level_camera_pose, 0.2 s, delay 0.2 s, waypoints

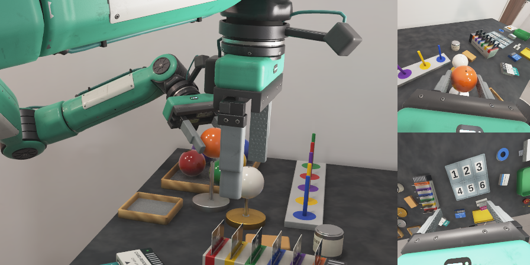R 57 211 613, 0 100 0, -30 0 -95, 110. L 43 350 1146, 46 50 -73, -84 0 -54, 59. Camera 480, 1 28 96, 100 -4 0
R514553403500600500470500405110 L511587536546550427416500446059

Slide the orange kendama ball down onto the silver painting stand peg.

L510589536546550427415500447049
